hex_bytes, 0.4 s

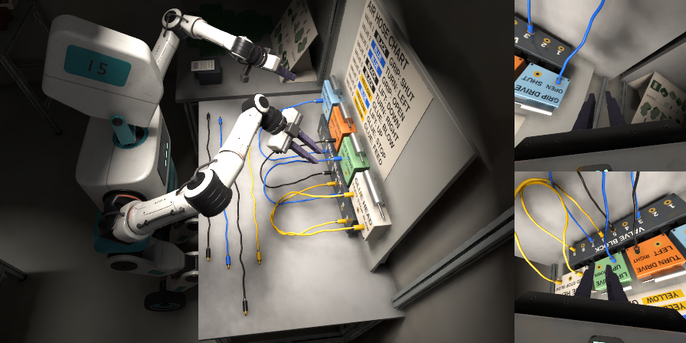R 184 795 625, 73 68 -11, 42 -31 85, 25. L 125 802 1022, 67 68 31, -64 31 70, 25. Base. Camera 1037, 0 82 58, 100 0 0

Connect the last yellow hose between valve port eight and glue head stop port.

6CE3E479FB1F7199AED3684F9C675751B734683D37800800800
